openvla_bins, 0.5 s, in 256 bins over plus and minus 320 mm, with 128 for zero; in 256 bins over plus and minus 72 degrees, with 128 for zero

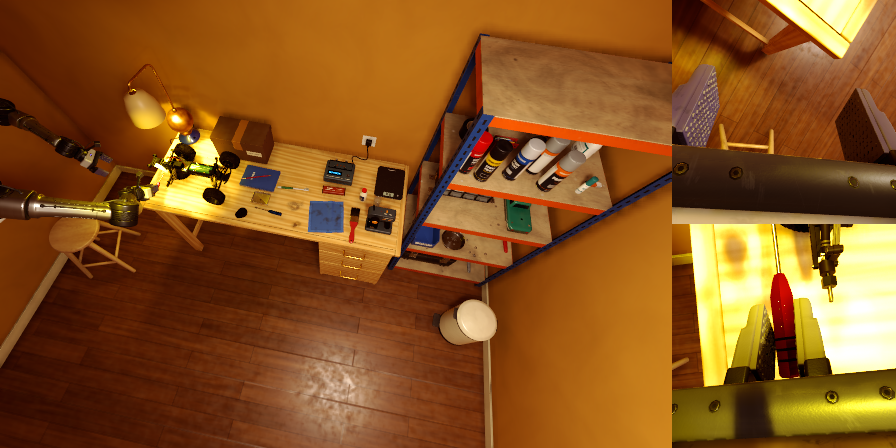R -1003 -199 1668, 19 -37 91, 98 13 -16, 18. L -1215 -304 1609, 55 38 75, 21 80 -56, 94. Base. Camera 2287, 3 -44 -90

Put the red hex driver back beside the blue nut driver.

131 127 125 129 96 143 0 134 132 128 128 125 122 255 128 128 128
